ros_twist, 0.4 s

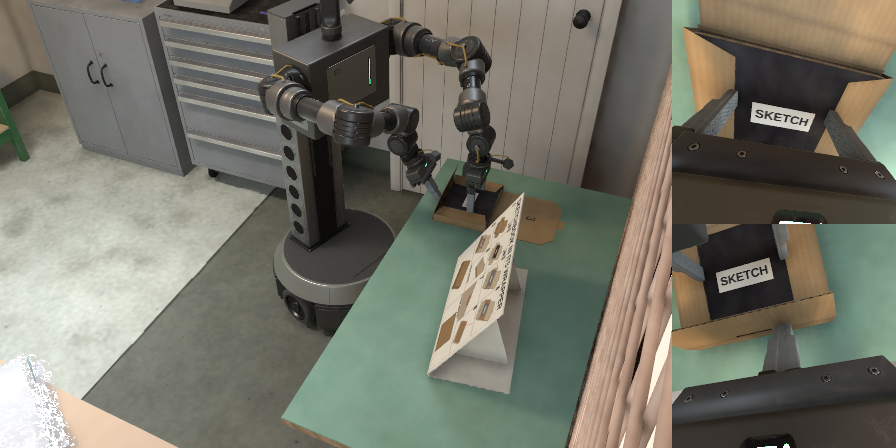R 523 -38 805, 51 19 -84, 35 -94 0, 0. L 612 42 795, 1 0 -100, 35 -94 0, 110. Base. Camera 1519 -1311 2062, -58 50 -65, 69 72 -6

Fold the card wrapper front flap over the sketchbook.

right_twist: {linear: {x: 0.015, y: 0.007, z: -0.016}, angular: {x: -0.03, y: 0.10, z: 0.01}}
right_gripper: {position: 0.000}
left_twist: {linear: {x: 0.000, y: 0.000, z: 0.000}, angular: {x: 0.00, y: 0.00, z: 0.00}}
left_gripper: {position: 0.110}
cmd_vel: {linear: {x: 0.000, y: 0.000}, angular: {z: 0.000}}
